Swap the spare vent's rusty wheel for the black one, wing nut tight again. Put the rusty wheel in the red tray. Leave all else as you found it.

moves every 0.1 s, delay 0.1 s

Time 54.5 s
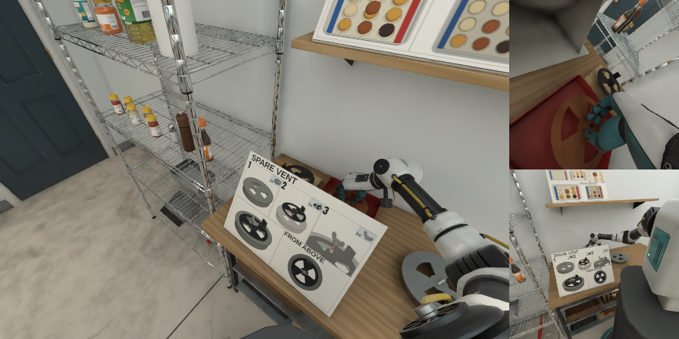C544 R582663379509598515413500550016t516531624i525563625m506563625r490543556l478542551e593601284

R498516499
R499510499500500500500t501511497i498493498m500495498
R499503499t499500500i500499500m500500501
Rt500498500i500502500m500503500
Rt500497500i500505500m500505500
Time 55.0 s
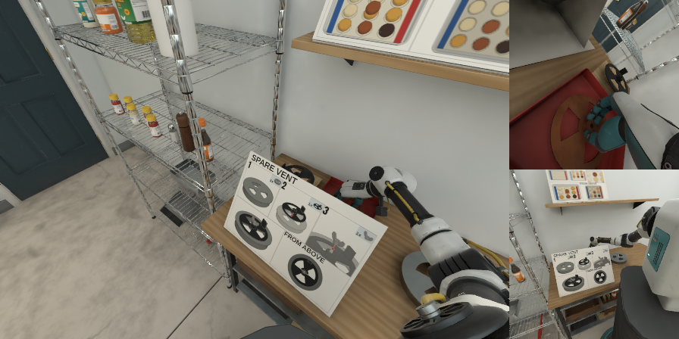C543 R582670379509598515413500550018t516530625i525563625m506564625r490543556l478542551e590604285

Rt500490500i500511500m500510500r500499502l500499501
Rt500490500i499511500m500511500r500498506l501498505
Rt500493500i499506500m500506500r500499504l501499503
Rm500501500r500497504l501499505
Rr500499505l500499504
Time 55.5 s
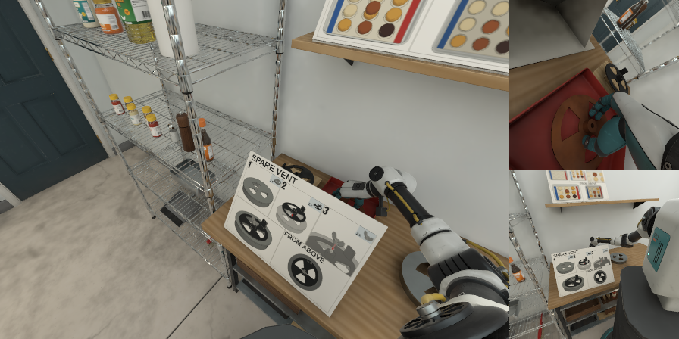C543 R582670379509598515413500550040t516520625i524574625m506575625r490541560l478540555e590605285

Rt499500500
Rr500501503l500499502
Rr500500502l501500501
Rr500500501l501500501
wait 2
R499489499
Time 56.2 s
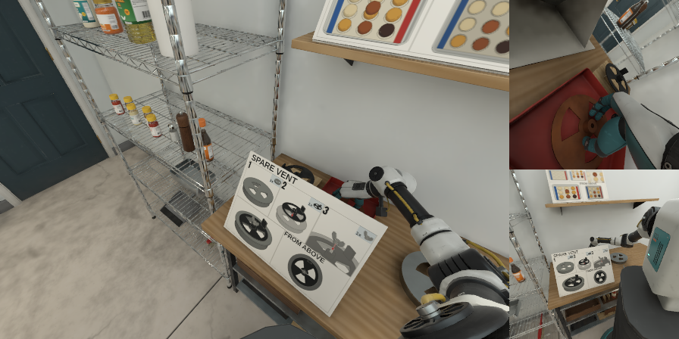C543 R582670379509598515413500550040t515519625i524574625m506574625r490540566l479539559e590605285

R499480499
R499472498
R499470496
R499472493
R499476489500499500500
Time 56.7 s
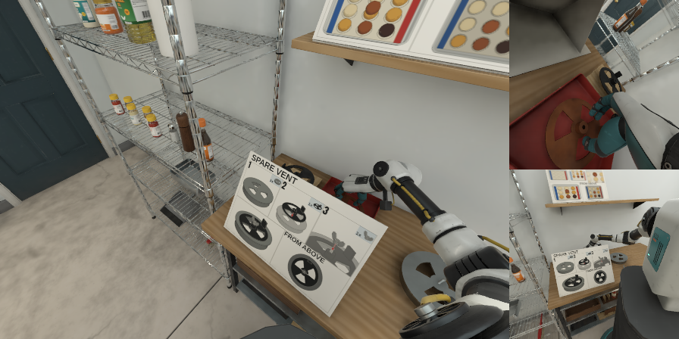C543 R582659378509598515413500550039t515519625i524574625m506574625r490540566l479539559e598597282

R499478486
R499480484500499500500
R498486489
hold
R498498499
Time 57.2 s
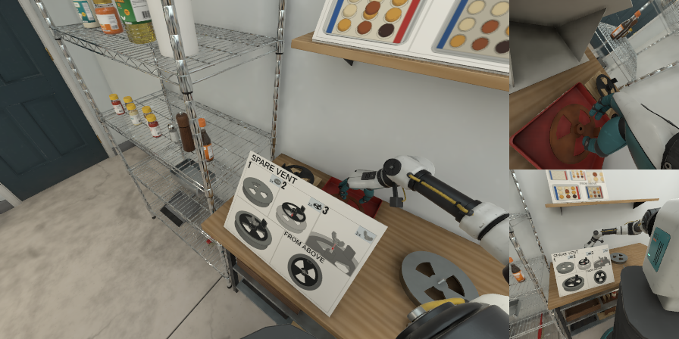C543 R582651373509598516413500549039t515519625i524574625m506574625r490540566l479539559e606583279

hold
hold
hold
B501500501
B507498509
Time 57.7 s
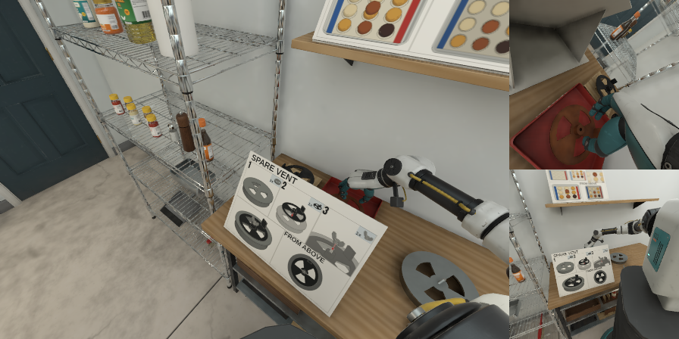C543 R582651373509598516413500549039t515519625i524574625m506574625r490540566l479539559e606583279

B517495525
B528492541
B536491551
B541490557
B539490555
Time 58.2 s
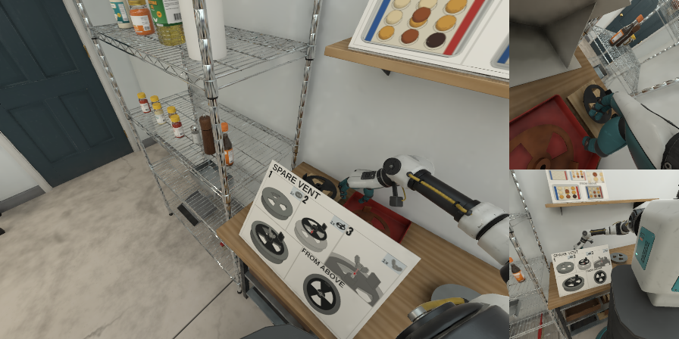C543 R581651374508598516413500549039t515519625i524574625m506574625r490540566l479539559e605585279

B532492547
B522495533
B510498516
hold
hold
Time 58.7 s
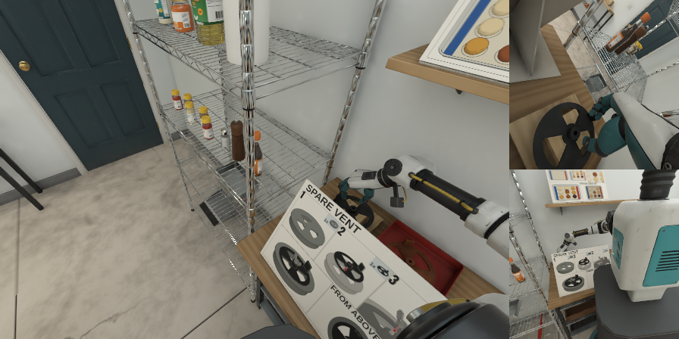C544 R582651371509598515412500548039t515519625i524574625m506574625r490540566l479539559e608581277

hold
hold
hold
hold
hold
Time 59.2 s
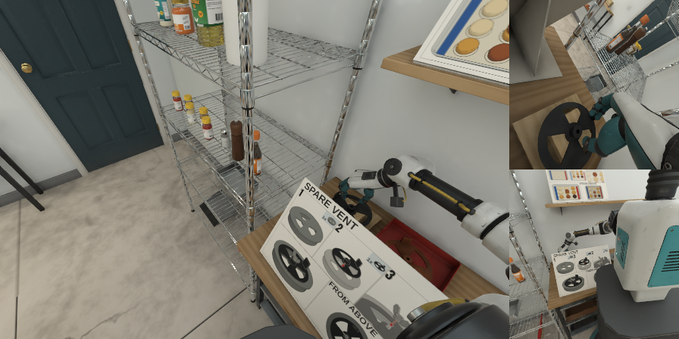C544 R582651373509598516413500549039t515519625i524574625m506574625r490540566l479539559e606583278

hold
hold
hold
R502504497500495500500
R505509496499491500500
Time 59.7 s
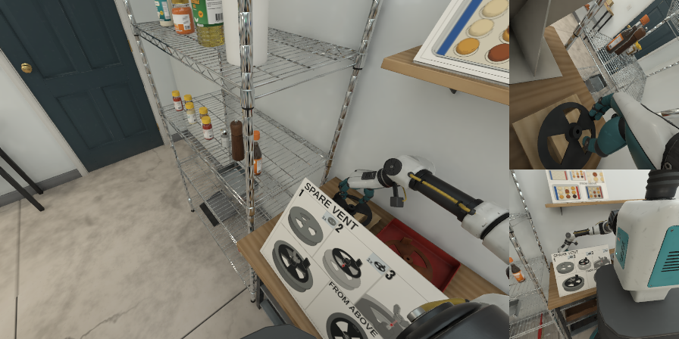C543 R582651373508598516412500547039t515519625i524574625m506574625r490540566l479539559e606583279

R503508497
R500502499500497500500
hold
hold
hold
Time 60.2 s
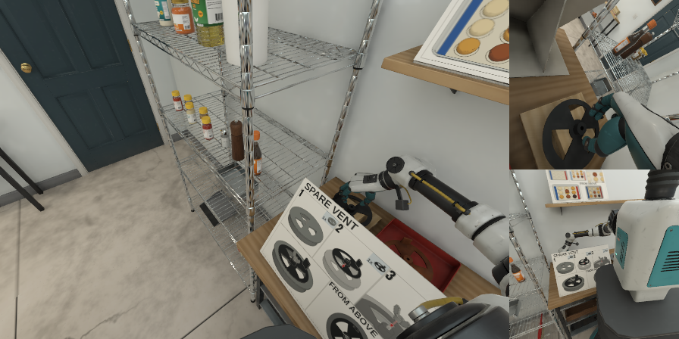C543 R583654372507598516409500541039t515519625i524574625m506574625r490540566l479539559e605587279

hold
R500508498
R500518497
R499521498
R499516499
R499508499
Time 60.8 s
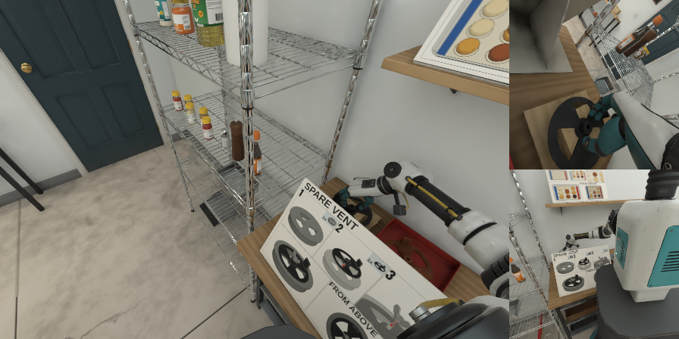C543 R583661371507599516409500541039t515519625i524574625m506574625r490540566l479539559e601593279

hold
R499499499
Rt500506500i500495500m500495500
hold
Ri500495500m500495500
